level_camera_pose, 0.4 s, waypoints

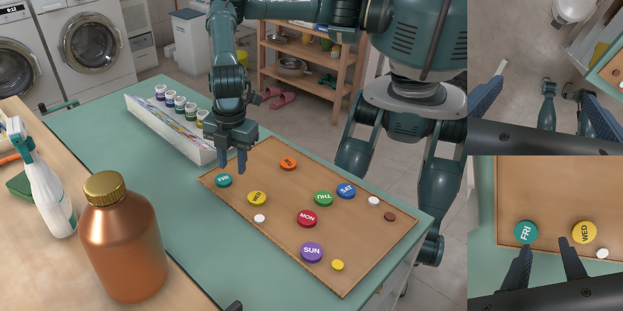R -27 518 623, 0 100 1, 89 1 -46, 37. L 516 361 411, 0 100 0, -89 0 45, 110. Base. Camera 596, -3 62 79, 100 5 0
R493630406500600501589501454037 L629590353500600500411500545110 B500500500

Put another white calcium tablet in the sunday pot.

R507639380500600500562500422037
